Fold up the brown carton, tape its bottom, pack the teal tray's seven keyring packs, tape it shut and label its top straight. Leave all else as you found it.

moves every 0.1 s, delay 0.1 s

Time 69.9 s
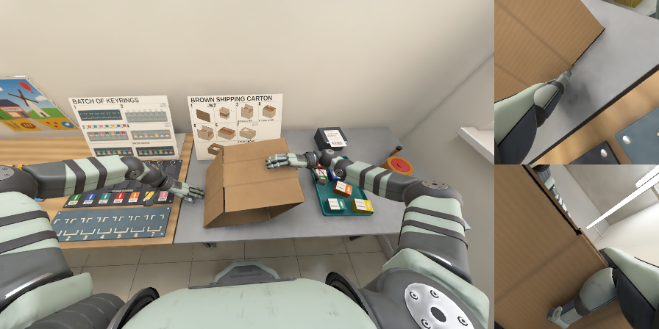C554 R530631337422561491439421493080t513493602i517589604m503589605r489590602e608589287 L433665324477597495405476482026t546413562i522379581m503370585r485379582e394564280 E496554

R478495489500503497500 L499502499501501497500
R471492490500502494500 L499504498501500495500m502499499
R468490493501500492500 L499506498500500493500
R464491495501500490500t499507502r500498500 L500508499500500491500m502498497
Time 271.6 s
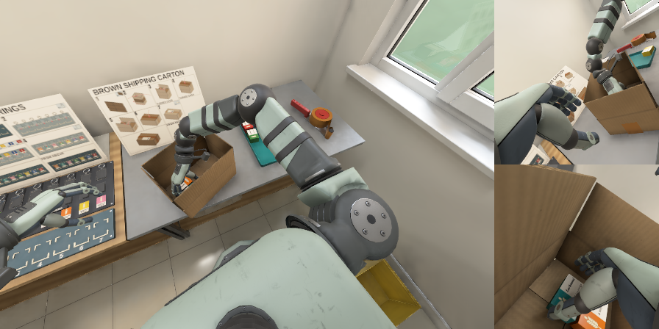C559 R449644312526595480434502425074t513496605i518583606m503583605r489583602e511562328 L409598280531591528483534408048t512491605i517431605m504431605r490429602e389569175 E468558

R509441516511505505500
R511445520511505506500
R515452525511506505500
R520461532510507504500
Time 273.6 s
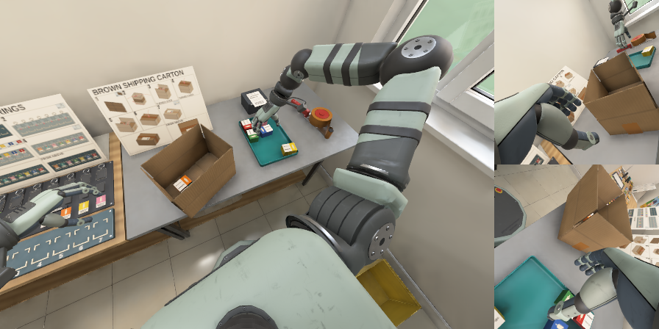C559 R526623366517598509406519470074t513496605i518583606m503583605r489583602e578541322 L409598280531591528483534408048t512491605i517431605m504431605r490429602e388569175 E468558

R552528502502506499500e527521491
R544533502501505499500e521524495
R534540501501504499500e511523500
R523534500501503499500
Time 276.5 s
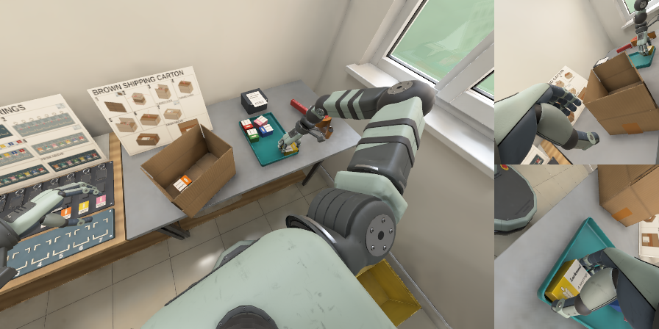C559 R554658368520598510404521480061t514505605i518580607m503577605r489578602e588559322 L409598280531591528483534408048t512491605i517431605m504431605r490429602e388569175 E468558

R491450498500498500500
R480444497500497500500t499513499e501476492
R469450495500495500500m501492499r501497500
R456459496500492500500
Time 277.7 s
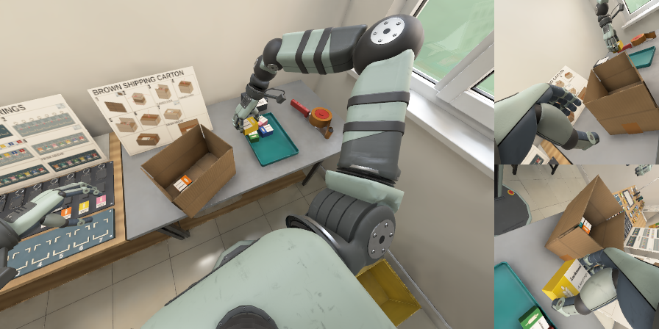C559 R501613364516597516416522451060t514505605i518579607m503577605r490577602e558534325 L409598280531591528483534408048t512491605i517431605m504431605r490429602e388569175 E468558

R444479483498491501500t497513500e456499501
R447485475497494501500
R451492467495495501500
R455499461494496501500
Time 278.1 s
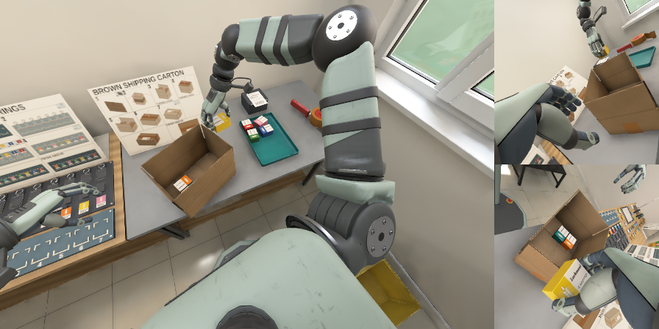C559 R476604357513598515423519440060t513505605i518579607m503577605r490577602e540532325 L409598280531591528483534408048t512491605i517431605m504431605r490429602e388569175 E468558

R459506458495497501500
R466517463496497501500
R473529472498496501500t500513499i500499500
R482543484502494501500
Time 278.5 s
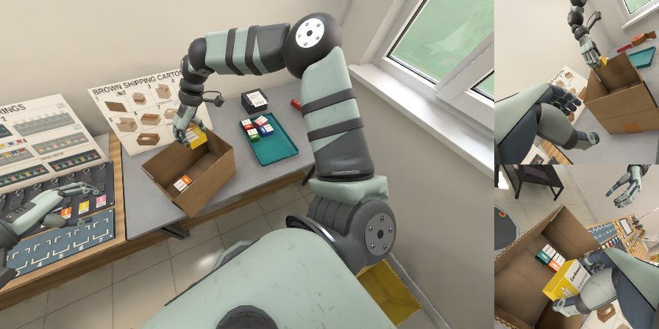C559 R457607340512599508426514434060t512505605i518579607m503577605r490578602e529535326 L409598280531591528483534408048t512491605i517431605m504431605r490429602e389569175 E468558

R489554494505493501500e477528506
R494560499506493500500e479533507
R497562501506494500500
R499558501505495501500
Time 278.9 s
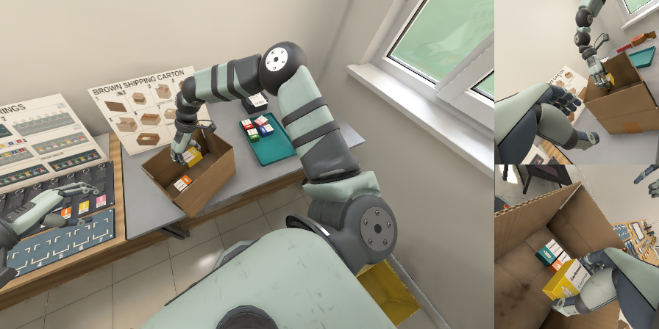C559 R450633336511598515434519427060t513506605i518579607m503578605r490578602e517550328 L409598280531591528483534408048t512491605i517431605m504431605r490429602e389569175 E468558

R501552501503496501500
R501543500
R501533500
R502518500
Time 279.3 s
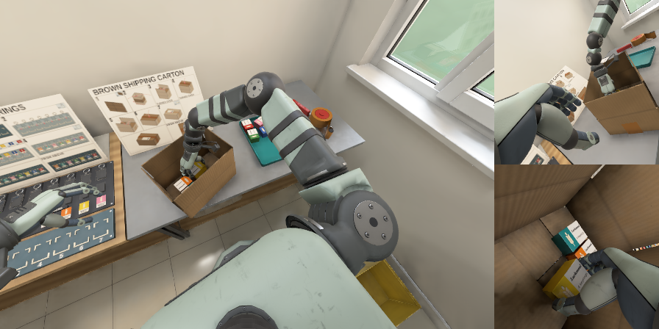C559 R450653337510598519437521425060t513506605i518579607m503578605r490578602e513560329 L409598280531591528483534408048t512491605i517431605m504431605r490429602e389569175 E468558

R503515499t500515499i500499500m499496500
hold
Ri500497500m500494500r500497500
hold
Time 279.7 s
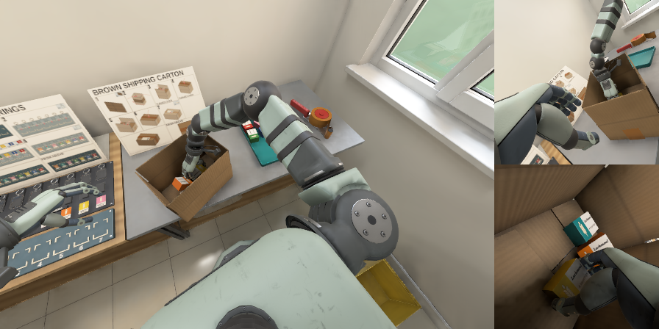C559 R449658337509598518437520425059t514506604i518578607m504576605r490577602e512563329 L409598280531591528483534408048t512491605i517431605m504431605r490429602e388569175 E468558

R502502499t499510500i500498500m500495500r500498500
R502502499501500499500t500504500i500499500m500498500r500499500
Rt500499500i500501500m500501500r500501500
hold
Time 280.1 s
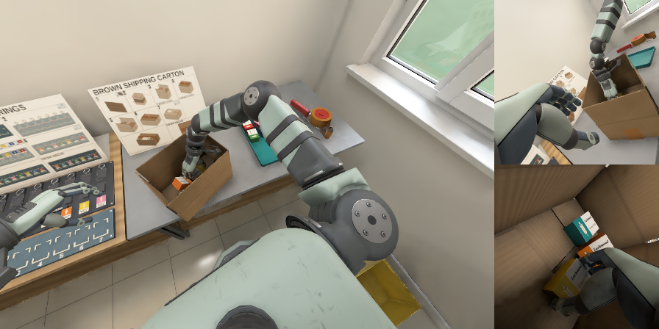C559 R449658337509598519437521425059t514505604i518578607m504576605r490576602e511563329 L409598280531591528483534408048t512491605i517431605m504431605r490429602e388569175 E468558

Ri500502500m500502500r500502500
R501500499t500500501i500502500m500503500r500502500
Rt500498500i500503500m500506500r500504500
Rt499494500i500505499m500509500r500505500
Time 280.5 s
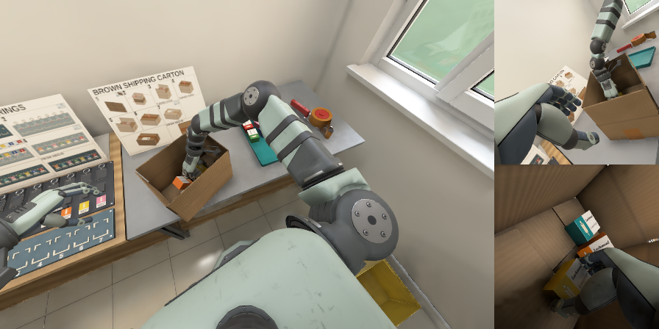C559 R449658337509598520437521425062t514503604i518580607m504576605r490578602e512563329 L409598280531591528483534408048t512491605i517431605m504431605r490429602e388569175 E468558

Rt499492500i500506499m500509500
Rt499494500m500508500
R502494499t499498500m499505500
R502473499500501500500
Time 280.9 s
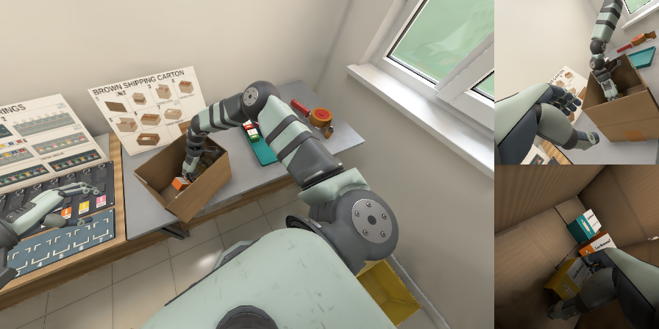C559 R450658337510598520437521425076t513495605i518585606m504584605r490583602e512563329 L409598280531591528483534408048t512491605i517431605m504431605r490429602e389569175 E468558

R502451499499502500500m500501500
R503440498497503500500i500501500m500497500
R504439498496504500500m500496500e517470498
R505440499495505500500i500499500
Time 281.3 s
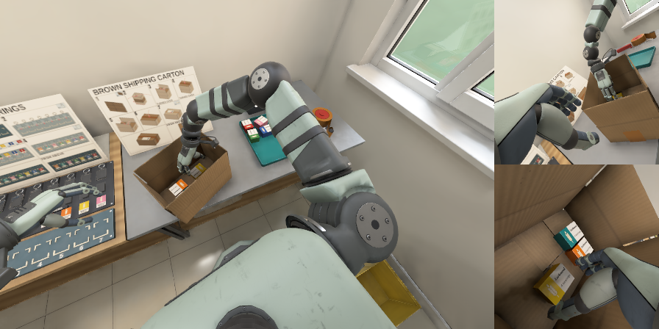C559 R450641337510598518435520427077t513496605i518585606m503586605r490583602e516551328 L409598280531591528483534408048t512491605i517431605m504431605r490429602e389569175 E468558

R507443500494506499500i500498500
R510449504494507499500i500498500
R515456510494506499500i500499500
R522465518494505498500i500499500
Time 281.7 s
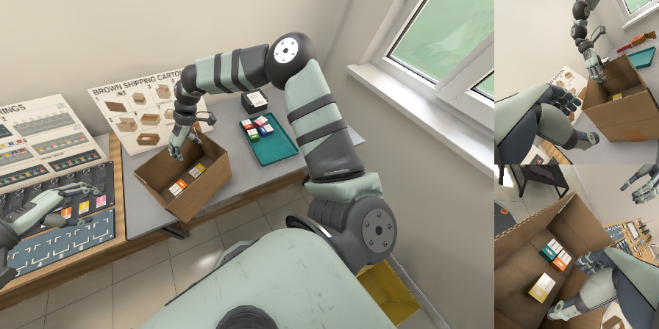C559 R453616337512599509429514431075t513496605i518583606m503583605r490583602e524540327 L409598280531591528483534408048t512491605i517431605m504431605r490429602e389569175 E468558

R528474525495504497500
R533484533496504496500
R537490539497503495500
R540494542497502495500
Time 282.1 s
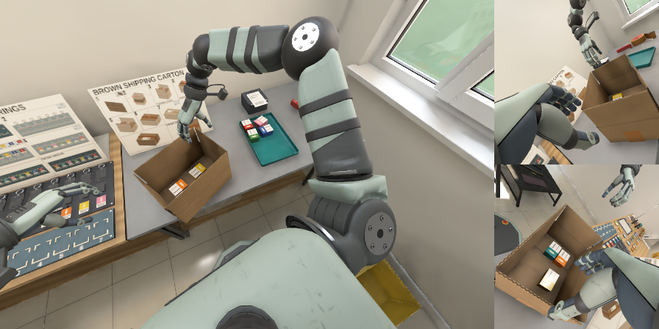C559 R464604347516599500425512435074t513496605i518582606m503583605r490583602e530536326 L409598280531591528483534408048t512491605i517431605m504431605r490429602e388569175 E468558

R538496539497502496500
R524498524498501497500
R509499508
hold
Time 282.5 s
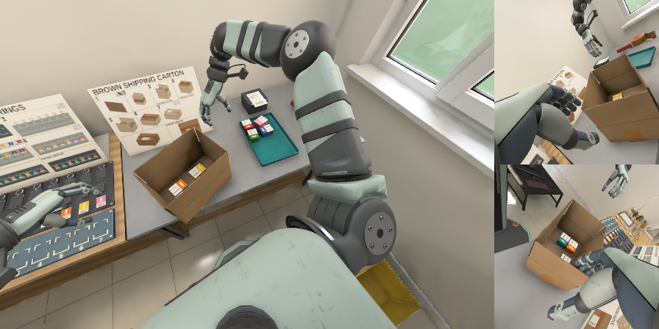C559 R478602362521598496424514437074t513496605i518582606m503583605r490583602e529537326 L409598280531591528483534408048t512491605i517431605m504431605r490429602e388569174 E468558

R501500498
B501499500
B507493500
B517483499
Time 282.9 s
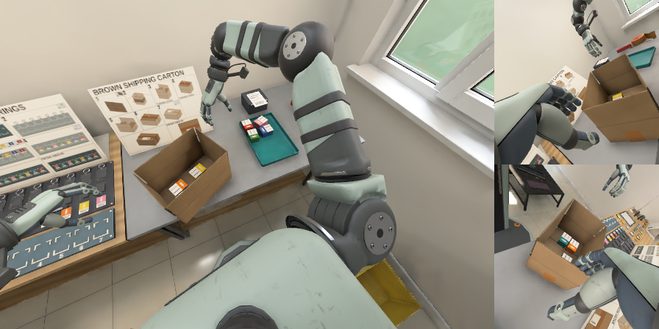C559 R479602363522597496424515437074t513496605i518582606m503583605r490583602e529537328 L409598280531591528483535408048t512491605i517431605m504431605r490429602e389569176 E468558

B528473499
B534467499
B534467499
B527473499
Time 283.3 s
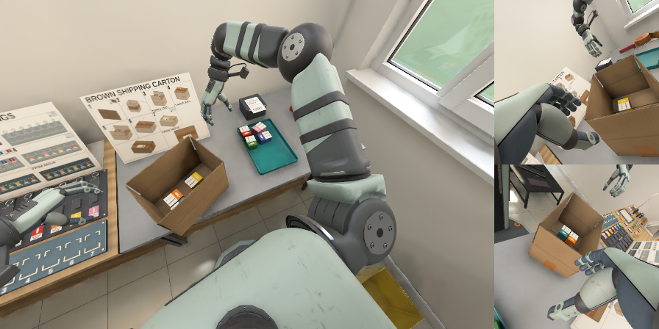C559 R479603363522597496424514437074t513496605i518582606m503583605r490583602e529538328 L409598281531591528483534408048t512491605i517431605m504431605r490429602e388569176 E468558

B517483499
hold
hold
hold
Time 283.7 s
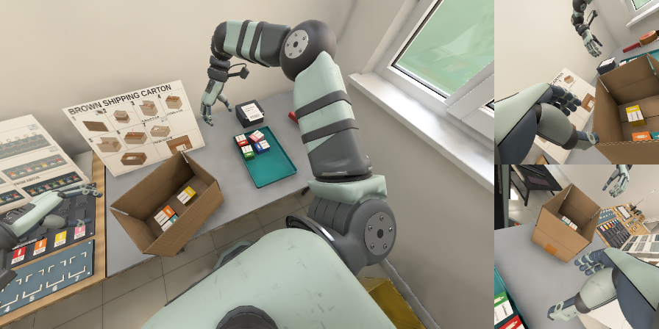C559 R479603361522598495424514436074t513496605i518582606m503583605r490583602e529536324 L409598278531591528483534407048t512491605i517431605m504431605r490429602e388570172 E468558

hold
hold
hold
hold
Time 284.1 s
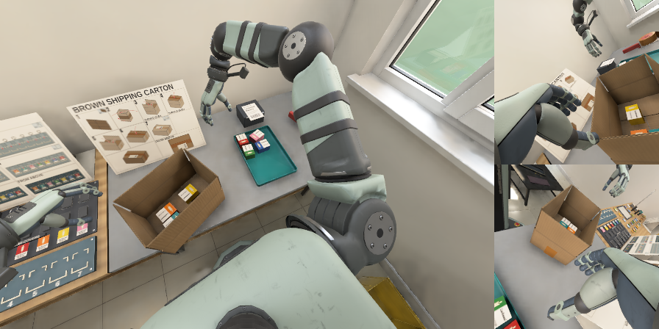C559 R479603363522597496424514437074t513496605i518582606m503583605r490583602e529538327 L409598280531591528483534408048t512491605i517431605m504431605r490429602e388569175 E468558

hold
hold
hold
R521516505498504498500t500498500i500502500m500502500r500502500
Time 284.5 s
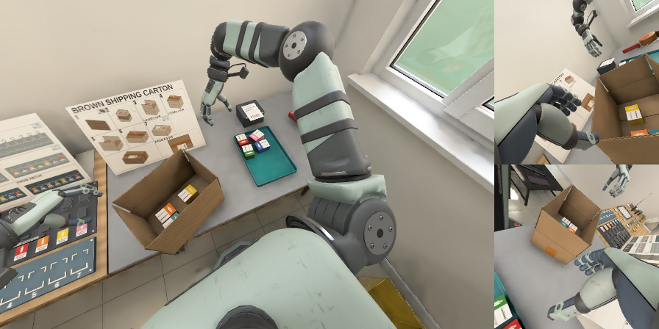C559 R479602362522597496424514437074t513496605i518582606m503583605r490583602e529537327 L409598280531591528483534408048t512491605i517431605m504431605r490429602e388569175 E468558

R541531510497508496500
R550537512496509496500
R549536512496509496500
R548536511496509495500
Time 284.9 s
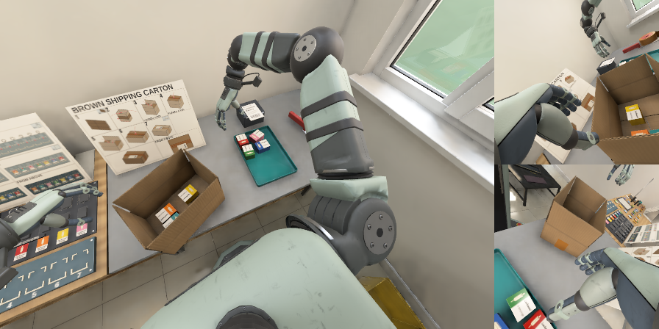C559 R495615366526596488418516445078t513494605i518584606m503585605r490585602e538543331 L409598280531591528483534408048t512491605i517431605m504431605r490429602e388569174 E468558

R546536510497509495500
R543538510497509495500
R540540510497508496500
R532544507498506497500
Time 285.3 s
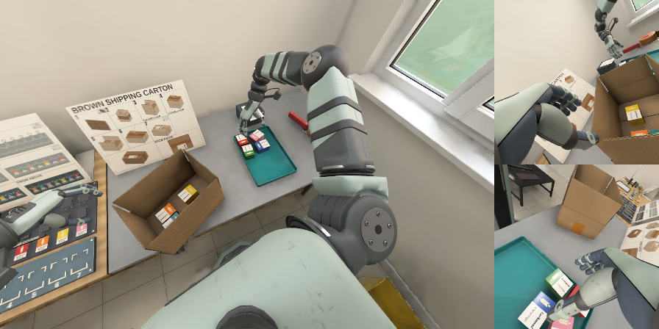C559 R514632371531593479413519455078t513494605i518584606m503585605r490585602e544553335 L409598280531591528483534408048t512491605i517431605m504431605r490429602e388569175 E468558

R523544505499504498500
R513528502499502498500
hold
hold
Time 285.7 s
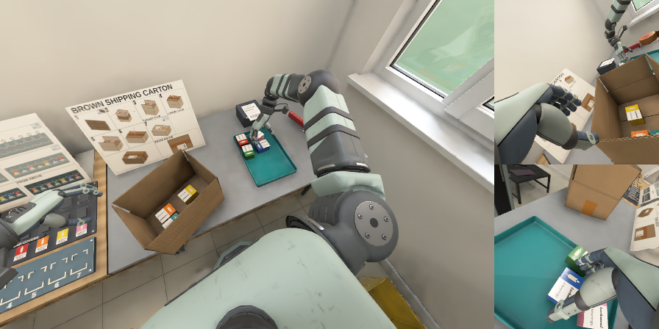C559 R523647373533591475411521459078t513494605i518584606m503585605r490585602e545563336 L409598280531591528483534408048t512491605i517431605m504431605r490429602e388569174 E468558

hold
hold
hold
R500512498
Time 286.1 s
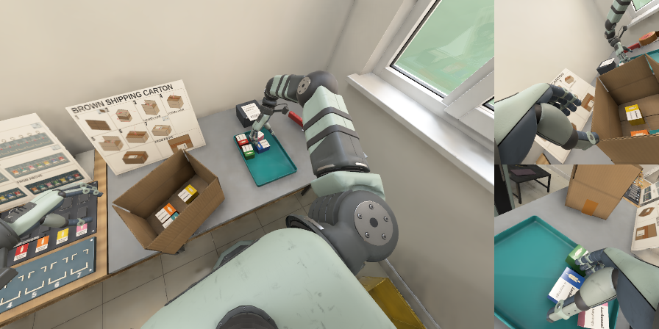C559 R523646373533591475411521459078t513494605i518584606m503585605r490585602e545562337 L409598280531591528483534408048t512491605i517431605m504431605r490429602e388569175 E468558

R499523497
R500528497
R500526499
R501516499
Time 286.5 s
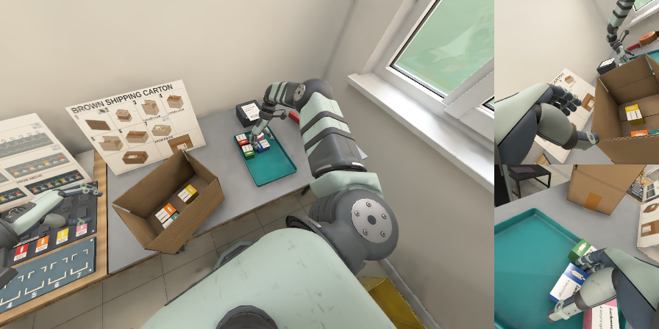C559 R522655372533591475411521459078t513494605i518584606m503584605r490585602e544568337 L409598280531591528483534408048t512491605i517431605m504431605r490429602e388569174 E468558

hold
R501501498
hold
R501501499500500500500t500501500i500499500m500498500r499498500
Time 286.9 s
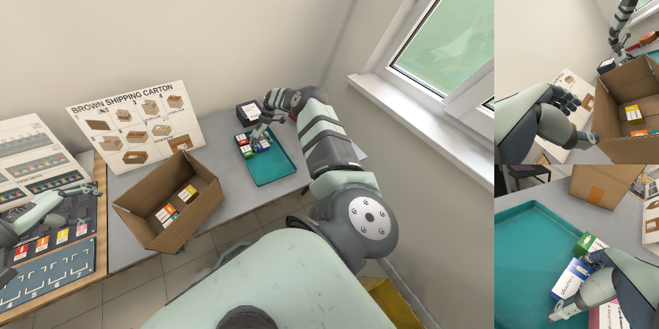C559 R522659372533591476411521459078t513494605i518584606m503585605r490584602e543572338 L409598280531591528483534408048t512491605i517431605m504431605r490429602e388569175 E468558

Rt500504500i500496500m500495500r499495500
Rt500504500m500495500r499495500
R502500499t500504500i500496500m500495500r499494500
Rt500504500i500496500m500495500r499494500
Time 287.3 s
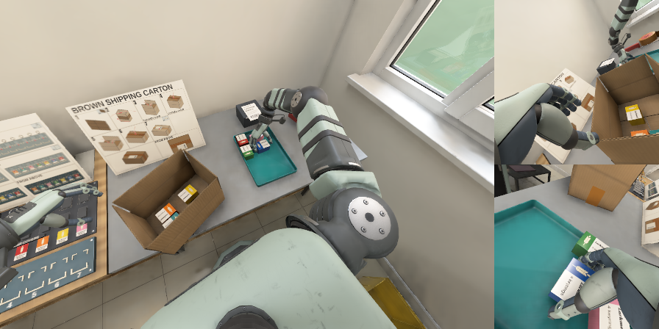C559 R522659372532592475411520459071t513497605i518581606m503581605r490581602e543572338 L409598280531591528483534408048t512491605i517431605m504431605r490429602e388569175 E468558

Rt500504500m500495500r500494500
Rt500504500i500497500m500495500r500494501
Rt500499500i500497500m500495500r500499501
Ri500497500m500501500
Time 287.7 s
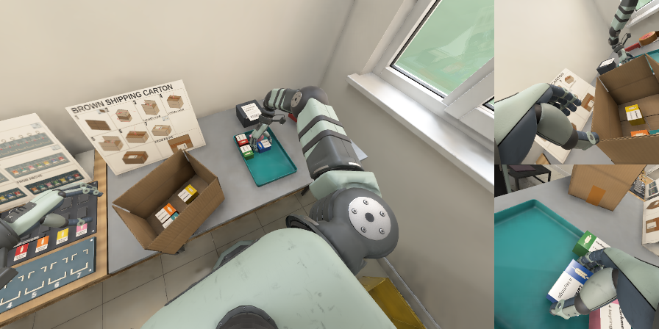C559 R522659372532591475411521459063t513501605i518577606m503576605r490575602e543572337 L409598280531591528483534408048t512491605i517431605m504431605r490429602e388569174 E468558

Ri500497500m500501500
Ri500497500
Rt499500500i500497500
Rt500504501i500499500m500499500
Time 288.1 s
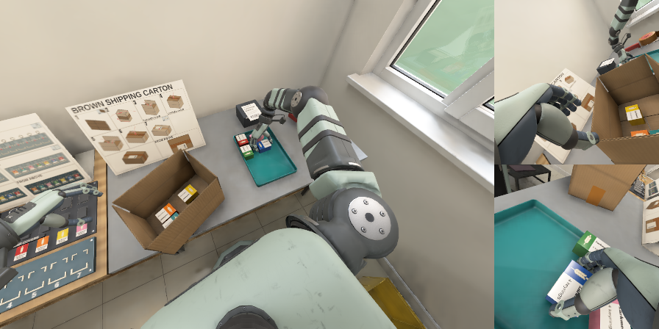C559 R522659372532591475411521459064t513499605i518574606m503576605r490575602e543572337 L409598280531591528483534408048t512491605i517431605m504431605r490429602e388569174 E468558

Rt500510501i500497500m500497500r500499500
Rt501516501i500494500m500495500
Ri500493500r500498500
R500495498i500492500
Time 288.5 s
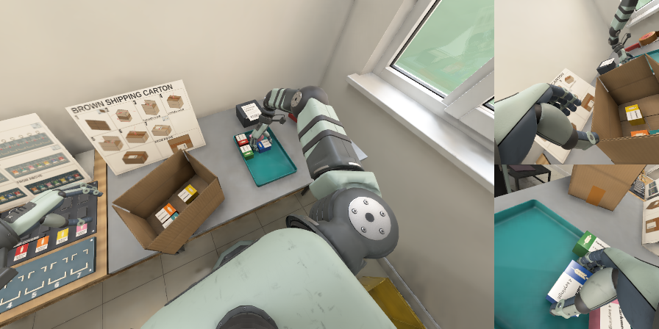C559 R522659372532591475411521459060t513501605i518574606m503575605r490575602e543572337 L409598280531591528483534408048t512491605i517431605m504431605r490429602e388569174 E468558

R498473497t500513500r500497500
R494449495500499500500m500495499
R485442488500497500500
R476447481500496500500e496461492
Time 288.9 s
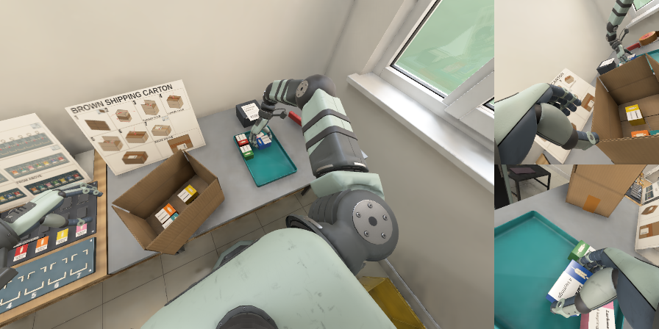C559 R520645371533591476411521458059t513502605i518574606m503575605r489575602e545557335 L409598280531591528483534408048t512491605i517431605m504431605r490429602e388569174 E468558

R466454475500495500500
R459460470500493500500
R455463467500492499500
R454463466499492500500
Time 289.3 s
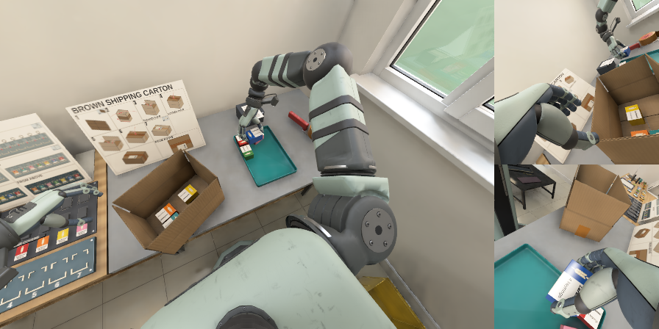C559 R507628362534592479415521452059t513502605i518574606m503575605r489575602e543545332 L409598280531591528483534408048t512491605i517431605m504431605r490429602e388569174 E468558

R453464466499492500500
R454465466500492500500
R455466465500492501500
R456468463500492502500
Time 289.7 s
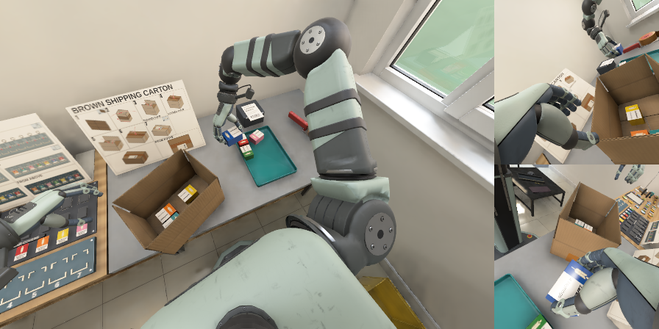C559 R486612347537591483422521441059t513502605i518574606m503575605r489575602e534535327 L409598280531591528483534408048t512491605i517431605m504431605r490429602e388569175 E468558

R458475459502493504500e483493491
R461483455503495506500
R465491450505496509500
R468498446506497511500
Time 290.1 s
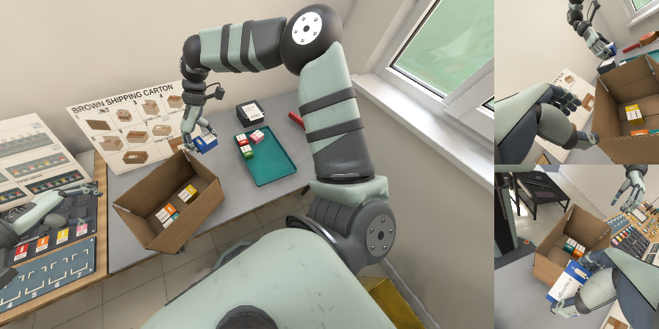C559 R465601327533594491427519434059t513502605i518574606m503575605r489575602e528531322 L409598280531591528483534408048t512491605i517431605m504431605r490429602e389569175 E468558

R471504446506498512500
R474512449505498511500
R480524458502497506500
R487536468500497501500
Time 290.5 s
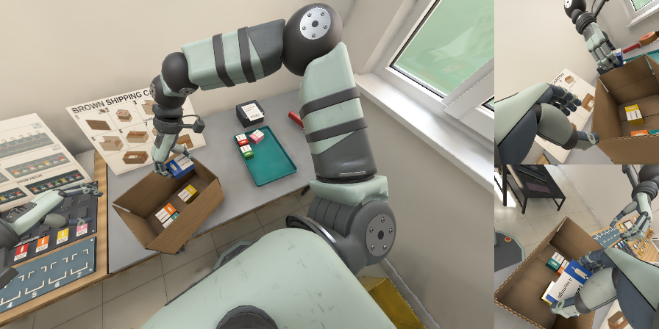C559 R452603307519598500427514433059t513502605i518574606m503575605r489575602e527531323 L409598280531591528483534408048t512491605i517431605m504431605r490429602e388569175 E468558

R495549480497496495500e470528504
R501559489495496490500e466536504
R504564494494496488500e464540501
R505563495495496489500e466541497
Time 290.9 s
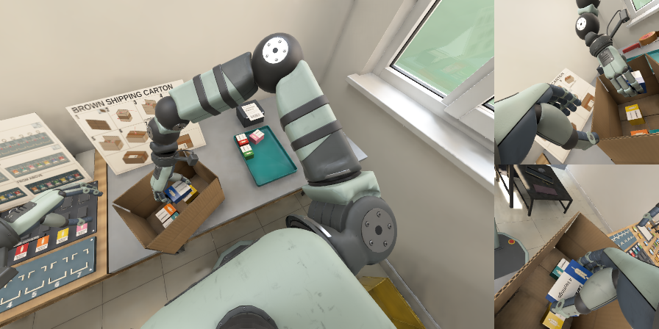C559 R449623297526596497432517428059t513502605i518574606m503575605r489575602e514542324 L409598280531591528483534408048t512491605i517431605m504431605r490429602e388569175 E468558

R505558496496497492500
R504552498498499495500
R503543499499500497500
R502534499
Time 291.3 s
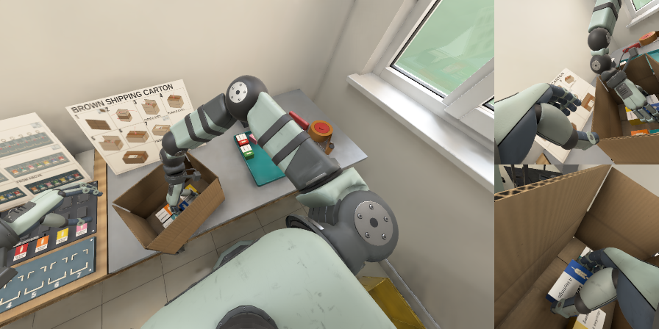C559 R451649296539592493438521424059t513502605i518574606m503575605r489575602e503559322 L409598280531591528483534408048t512491605i517431605m504431605r490429602e389569175 E468558

R501519500
hold
Rt498512500i499492500
hold
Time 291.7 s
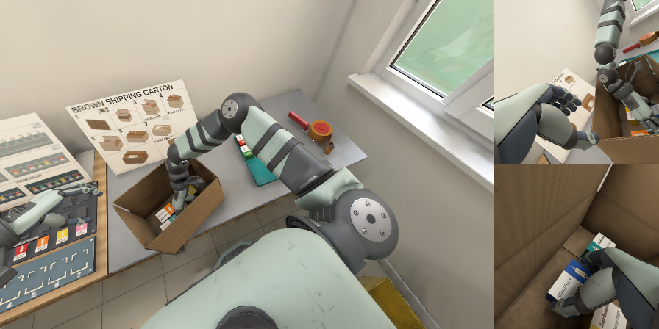C559 R451659296540591492438521424059t514502605i518574606m503574605r490575602e500565322 L409598280531591528483534408048t512491605i517431605m504431605r490429602e388569175 E468558

R501500500t498509500i499494500m500497500
Rt500503500i500498500m500499500r500499500
Rt501500500i501500500m500501500r500501500
Rt500499500i501501500
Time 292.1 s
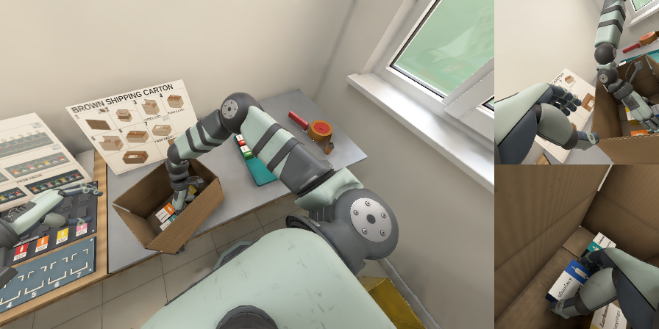C559 R451659296540591492438521424060t514501605i517574606m503575605r489574602e500565322 L409598280531591528483534408048t512491605i517431605m504431605r490429602e388569175 E468558

Ri500501500m500501500r500502500
Rt500499500i500501500m500502500r500502500
Rt500497500i500503500m500504500r500504500
Rt499495500i500507500m500507500r500508500
Rt499496500r500510499
Rt499499500r499510499
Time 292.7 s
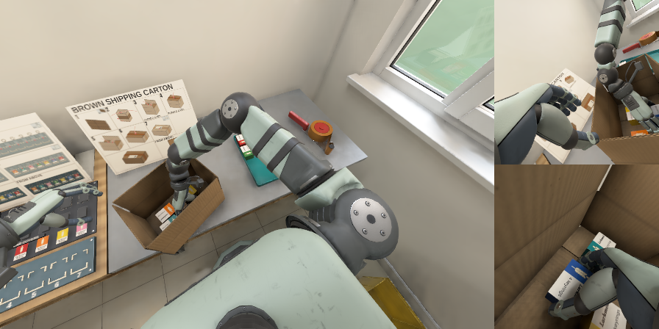C559 R451659296540591492438521424069t514497605i518578606m503579605r490577603e500565322 L409598280531591528483534408048t512491605i517431605m504431605r490429602e388569175 E468558

R501495499r499508499
R501473500501500501500
R501447501502501503500r500499500
R500435502503502506500r500496500e524458506
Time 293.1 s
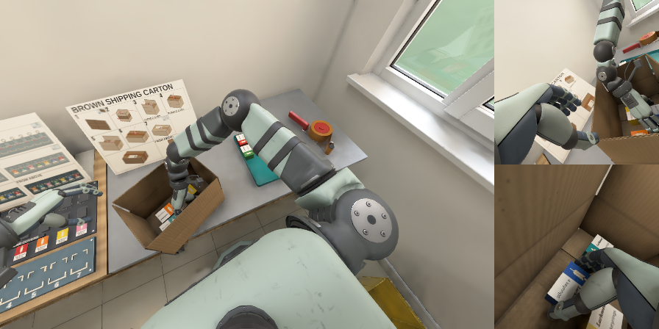C559 R451651296539592493438521425073t513496605i518582605m503583605r489588602e504556322 L409598280531591528483534408048t512491605i517431605m504431605r490429602e389569175 E468558

R499434502504502509500e528461505
R499436504504503511500
R499438506505505512500
R503444512504508511500
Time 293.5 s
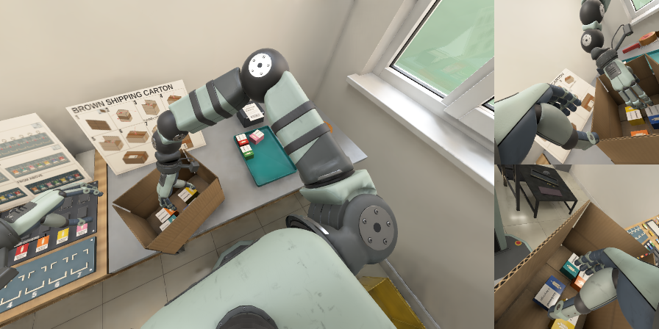C559 R449626297527596497433517428073t513496605i518582605m503583605r489584602e514544324 L409598280531591528483534408048t512491605i517431605m504431605r490429602e388569175 E468558

R508452519503511510500
R515463529501515507500
R521473537498519505500
R527484546496522504500e547507510
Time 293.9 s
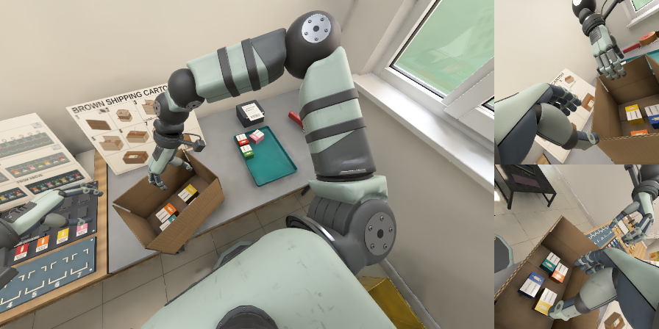C559 R453603308511599498418508444073t513496605i518582605m503583605r489584602e537533326 L409598280531591528483534408048t512491605i517431605m504431605r490429602e388569175 E468558

R532492551495524503500e547512509
R535499553495526502500e545515507
R536505552495526502500
R537512549495525502500
